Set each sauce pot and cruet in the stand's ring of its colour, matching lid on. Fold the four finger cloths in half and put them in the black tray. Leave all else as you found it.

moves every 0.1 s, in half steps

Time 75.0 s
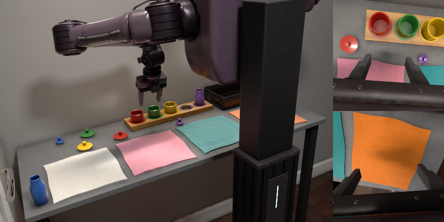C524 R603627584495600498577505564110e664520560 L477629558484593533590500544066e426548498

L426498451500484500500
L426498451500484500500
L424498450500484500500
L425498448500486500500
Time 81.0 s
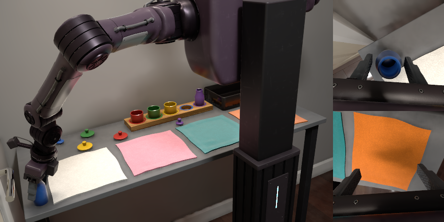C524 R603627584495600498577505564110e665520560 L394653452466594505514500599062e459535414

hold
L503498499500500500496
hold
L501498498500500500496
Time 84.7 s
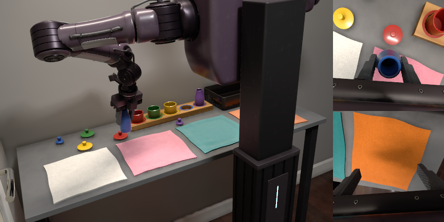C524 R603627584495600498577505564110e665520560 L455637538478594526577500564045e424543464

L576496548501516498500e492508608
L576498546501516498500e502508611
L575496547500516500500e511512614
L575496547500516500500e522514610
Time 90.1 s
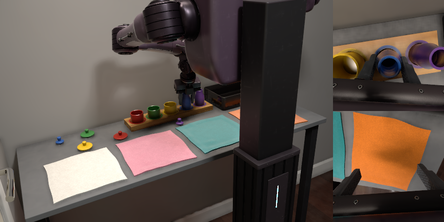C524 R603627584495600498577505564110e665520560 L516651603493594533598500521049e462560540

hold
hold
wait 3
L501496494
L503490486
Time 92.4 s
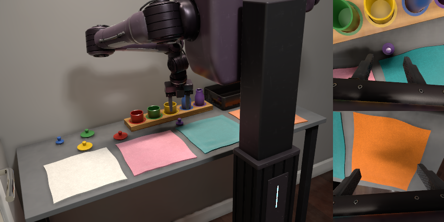C524 R603627584495600498577505564110e665520560 L507643569498598521599500512058e443557525

hold
hold
L498502499500500500496
L498508499
L499514502
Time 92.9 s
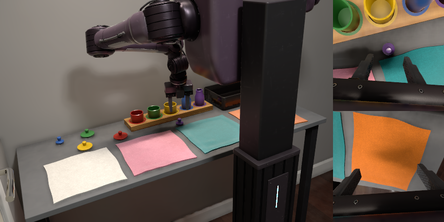C524 R603627584495600498577505564110e665520560 L507644569498598521599500512058e443558525

L498520504
L498526504499500502496
L500530504
L499532506500500500496
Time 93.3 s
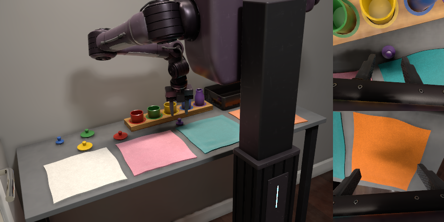C524 R603627584495600498577505564110e665520560 L507650570497598520599501512050e445561525

L497532505
L498528504500500500496
L499522502
L499514502502500501496
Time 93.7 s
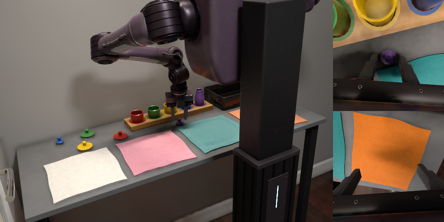C524 R603627584495600498577505564110e665520560 L507656571497598520599501512042e446564525

L500510500
L499504497501500498496
hold
L499498497500500500500
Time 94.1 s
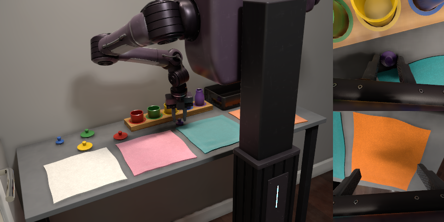C524 R603627584495600498577505564110e665520560 L506658572497598520599500512034e446564525

hold
hold
L498498499500500500497
hold
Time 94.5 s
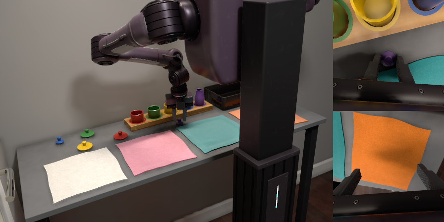C524 R603627584495600498577505564110e665520560 L507658572497598520599501512031e446564525

L499500497500500500497
L499500497
L499500497500500500497
L499498497
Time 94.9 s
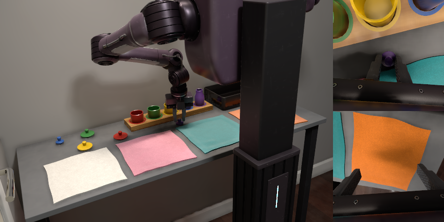C524 R603627584495600498577505564110e665520560 L506658572497598520599501512025e446564525

L499498497500500500497
hold
L499498497501500498497
hold
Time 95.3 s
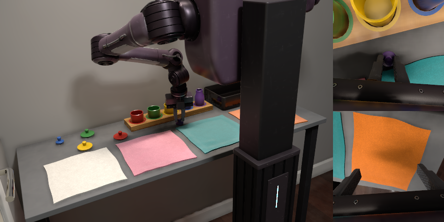C524 R603627584495600498577505564110e665520560 L506658572497598520599500512019e446564525

L499500497500500500497
hold
L501500498502500501497
hold
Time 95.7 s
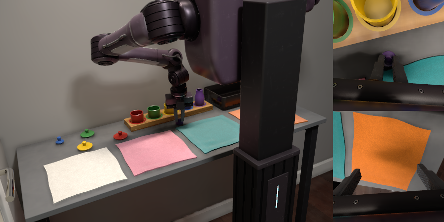C524 R603627584495600498577505564110e665520560 L506658572497598520599500512015e446564525

L499498497500500500497
hold
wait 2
L501492498
L503484499e503488508
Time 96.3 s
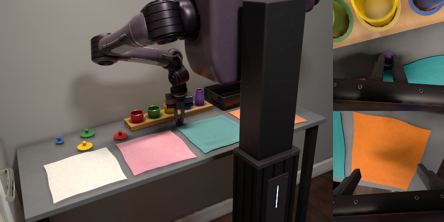C524 R603627584495600498577505564110e665520560 L506657572497598520599501512015e446564525

L508470502
L512458504500502500500
L519450507
L524446510500504500500
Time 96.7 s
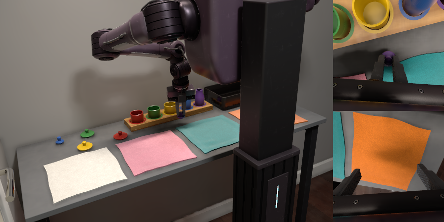C524 R603627584495600498577505564110e665520560 L509649573497598520599500511015e447560528

L529446517500504500500e521468533
L534450522500504500500e527450543
L535456527500506500500e534452542
L535460529500506500500e534450538
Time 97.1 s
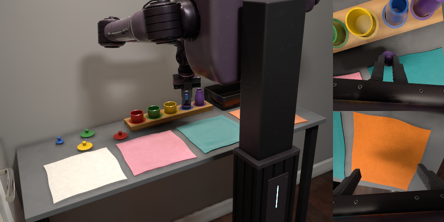C524 R603627584495600498577505564110e665520560 L517638579498598520600500507015e453552536

L535462532500506500500e536458534
L535464536500506500500e541474530
L536470539500508500500e539464529
L534474544500508500500e546464528
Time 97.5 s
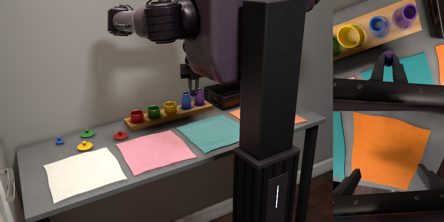C524 R603627584495600498577505564110e665520560 L525631587499598520600500502015e461543543

L532482548500506500500e542480524
L530490551501506498500e545488521
L519498555500506500500e545500518
L511500557502506501500e537500515
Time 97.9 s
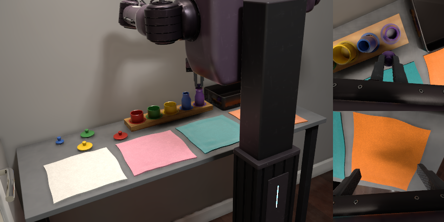C524 R603627584495600498577505564110e665520560 L531628599500598520600501497015e471540548

L508506551
L502506544501502498500
L501504530501502498500
L499504515
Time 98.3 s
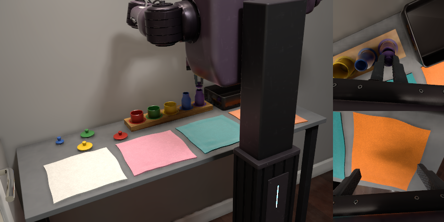C524 R603627584495600498577505564110e665520559 L532630609501598520600500495015e477541550

L499500506
hold
hold
hold
L500500496
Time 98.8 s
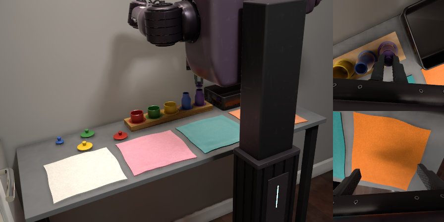C524 R603627584495600498577505564110e665520559 L532630611501598520600500495015e478541550

L500504496
L498508495
L498508495
L500508496
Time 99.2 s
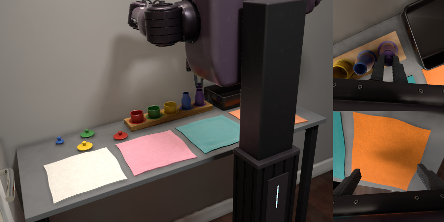C524 R603627584495600498577505564110e665520559 L532632610501598520600500495015e478542550

L499508497
L499506497
L499506497
L499506497
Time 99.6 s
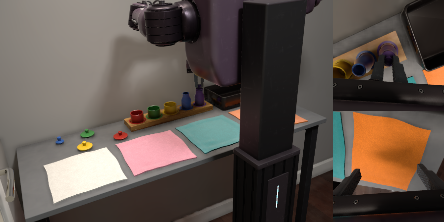C524 R603627584495600498577505564110e665520559 L532634610501598520600500495015e478543550

L499508497
L499508497
L499506497
L499498497
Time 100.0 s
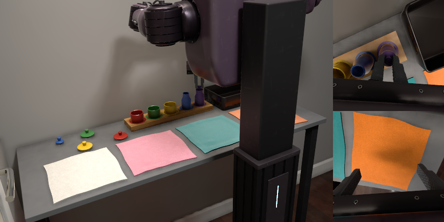C524 R603627584495600498577505564110e665520559 L532635610501598521600500495015e478544550

hold
hold
hold
hold
hold
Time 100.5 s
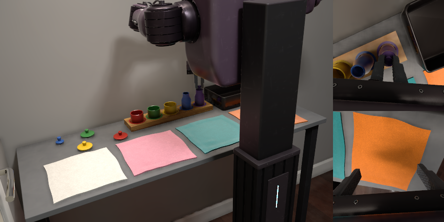C524 R603627584495600498577505564110e665520559 L532635610501598520600500495015e478544550

L497498496500500500517
hold
hold
hold
hold
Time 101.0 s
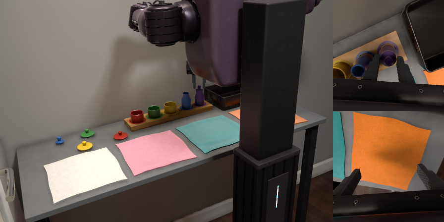C524 R603627584495600498577505564110e665520559 L532635610501598520600500495032e478544550

hold
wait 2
L499490493
L499480488
L496466478
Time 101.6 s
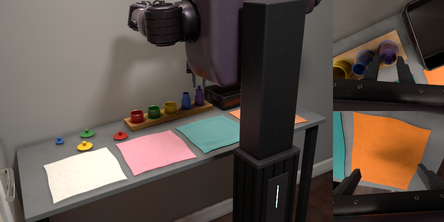C524 R603627584495600498577505564110e665520559 L532633609501598520600500495032e477543550

L490460463
L469470450500496500500
L447484441502492501500
L436492440502488501500e432494470
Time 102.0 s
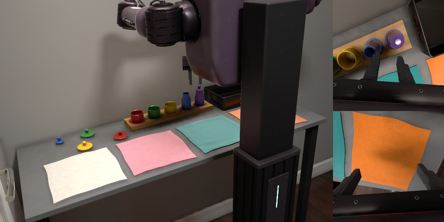C524 R603627584495600498577505564110e665520559 L526627599500598521600501498032e466540546

L433494443500488500500e434492466
L432496445500488500500e434498462
L430498448500488500500e437500456
L429498450500488500500e441496452
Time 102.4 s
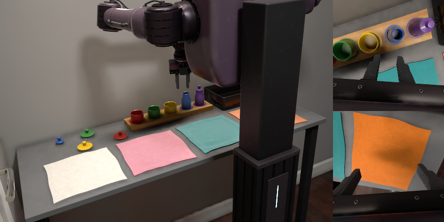C524 R603627584495600498577505564110e665520559 L512626589498598522600500506032e451539536

L425498453502488501500e442494450
L424500456502488501500
L422500460500490500500
L421502462500490500500
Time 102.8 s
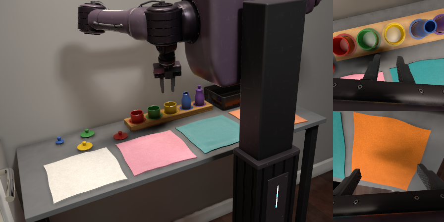C524 R603627584495600498577505564110e665520559 L496626579496597523599500516032e438538523

L420504463500488500500
L421506466500490500500e462494433
L421506466502490501500
L419506465502488501500
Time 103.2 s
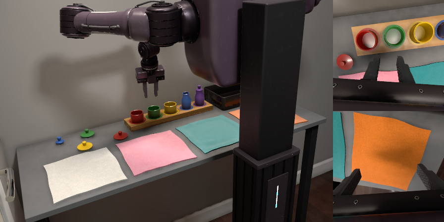C524 R603627584495600498577505564110e665520559 L476627571494597523597500524032e429538507

L421508466500490500500
L418508467500490500500
L417510469502490501500
L419510470502490501500
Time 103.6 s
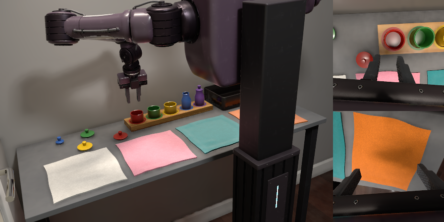C524 R603627584495600498577505564110e665520559 L460629565492597523595500531032e424539490

L419510470500490500500e493500440
L421510471500490500500e496498446
L420510472502490501500e501500449
L421510471502492501500
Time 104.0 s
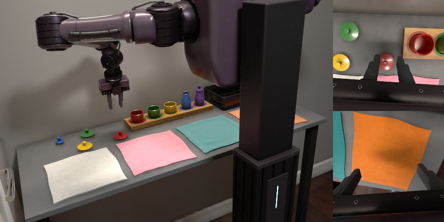C524 R603627584495600498577505564110e665520559 L442632559491597522592500538032e423539477

L419510470502492501500
L419512470500492500500
L420512472500494500500
L421512475502492501500
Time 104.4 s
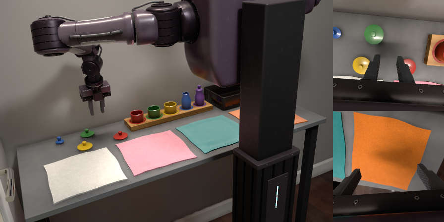C524 R603627584495600498577505564110e665520559 L422635552489597522590500544032e424540467

L421514475502492501500
L421514475501494503500
L420514477502494501500
L421518475500494500500e498498504
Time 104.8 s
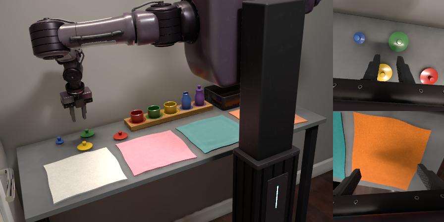C524 R603627584495600498577505564110e665520559 L406638547488597523588500548032e424541464

L422518478500494500500e498498513
L429514481502494501500
L441514483
L459508488499498502500
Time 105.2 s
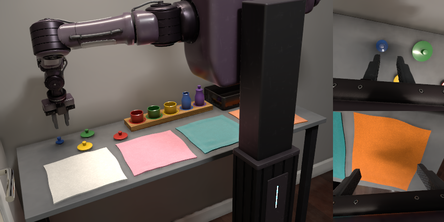C524 R603627584495600498577505564110e665520559 L389642543487597522585499552032e424542466

L475504492499498502500
L490500497
hold
hold
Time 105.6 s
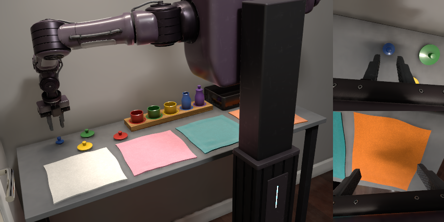C524 R603627584495600498577505564110e665520559 L384643542487597522585500553032e424542467

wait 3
L503498499
hold
L503498499
hold
hold
L503504499
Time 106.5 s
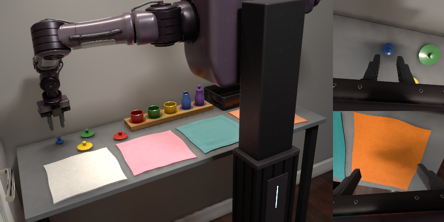C524 R603627584495600498577505564110e665520559 L384643542486597522585500553032e424542467

L502510501
L498518504
L497526505
L496534507
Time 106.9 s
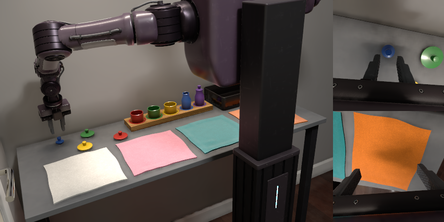C524 R603627584495600498577505564110e665520559 L384648543486597522585500553032e423543470

L496540507
L498536508
L498530508
L498520504
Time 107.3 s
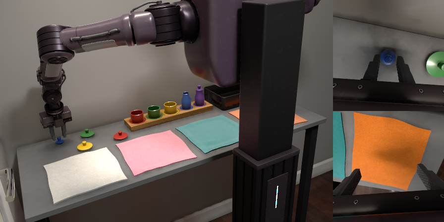C524 R603627584495600498577505564110e665520559 L383657545487597522585500553032e423547475

L499510502
L500502500
L503500499
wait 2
L501498498500500500497
hold
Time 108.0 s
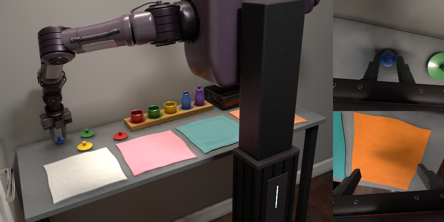C524 R603627584495600498577505564110e665520559 L382658545486597522585500553032e423548476

hold
L503498499
L503498499500500500497
hold
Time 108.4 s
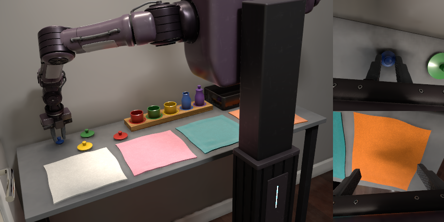C524 R603627584495600498577505564110e665520559 L382658545486597522585500553026e423548476

L501498498500500500497
hold
L503498499502500501497
hold
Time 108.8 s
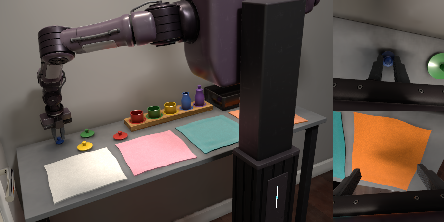C524 R603627584495600498577505564110e665520559 L383658545486597522585500553020e423548476

L501498498500500500497
hold
L501498498500500500497
hold
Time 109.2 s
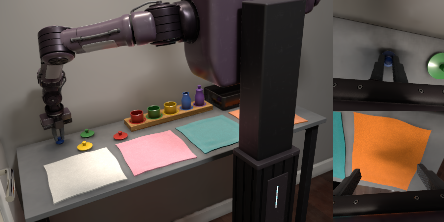C524 R603627584495600498577505564110e665520559 L382658545486597522585500553015e423548476

L503498499500500500497
hold
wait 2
L504490497e499492502
L509478496e499484493
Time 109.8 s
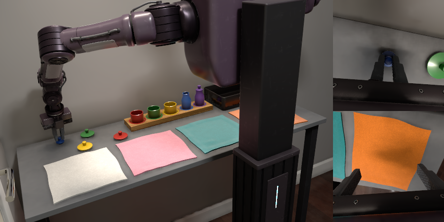C524 R603627584495600498577505564110e665520559 L383657545487597522585500553015e423547476

L516460495
L526446493500502500500
L547444500500506500500
L567452505500508500500
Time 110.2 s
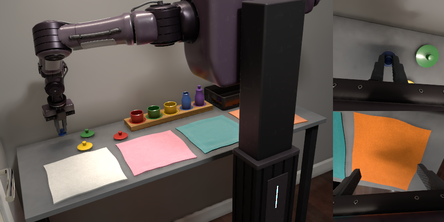C524 R603627584495600498577505564110e665520559 L389647545487597523586500551015e424543469

L577462512500508500500
L580470519500508500500
L583476522500508500500
L582480524500508500500
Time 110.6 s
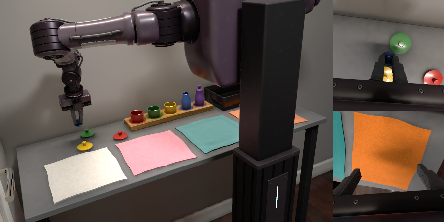C524 R603627584495600498577505564110e665520559 L407640549488596524589500546015e424541465

L582482524500508500500
L584484525500508500500e495494527
L583486527499506497500e493490535
L582488529499506497500
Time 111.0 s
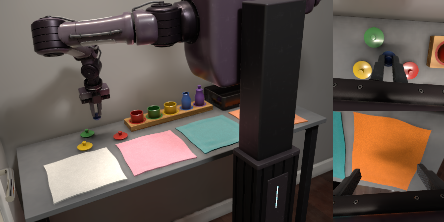C524 R603627584495600498577505564110e665520559 L422637554489596524591500541015e423540470

L582490529500508500500
L583490531500508500500
L580490532500508500500
L579490534500508500500
